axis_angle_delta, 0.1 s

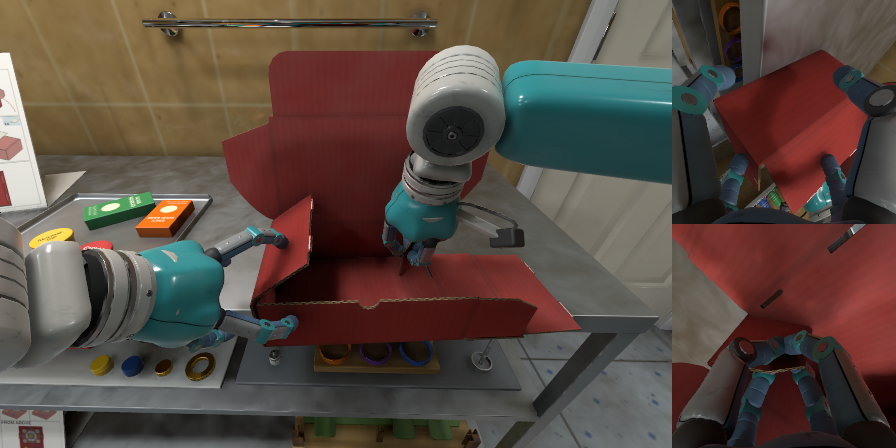R 465 -105 807, 32 -6 -95, -7 99 -8, 0, tips 0 -5 122, 7 0 122, 0 9 123, -8 0 122. L 377 93 824, 64 -41 -65, 64 76 15, 102, tips 0 57 124, 57 0 123, 0 -58 123, -60 0 123. Base. Head 0 34. Camera 162 1 1057, 83 0 -56, 0 -100 0

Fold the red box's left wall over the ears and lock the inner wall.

right position: -0.3 -0.3 -2.0; rotation: 0.31 0.95 -0.05 1.3; gripper: 0.0; thumb: 0.0 2.6 -2.1; index: -3.5 0.0 -3.4; middle: 0.0 -3.6 -3.5; ring: 3.4 0.0 -3.1
left position: 0.5 -1.0 -0.5; rotation: 0.54 0.84 0.04 14.0; gripper: 10.0; thumb: 0.0 0.0 0.0; index: 0.0 0.0 0.0; middle: 0.0 0.2 0.1; ring: 0.3 0.0 0.1
base: 0.0 0.0 0.0
